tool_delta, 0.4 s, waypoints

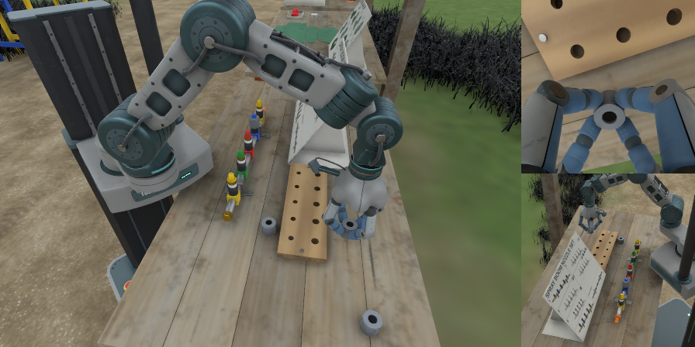R 189 520 427, 0 100 0, 96 0 28, 28, tips 0 -22 157, 24 0 156, 0 25 157, -22 0 157. Base. Camera 588, -1 65 76, 100 2 0

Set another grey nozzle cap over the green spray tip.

R582450463500500468485t500513494i481500491m500479490r521500490 B500500500
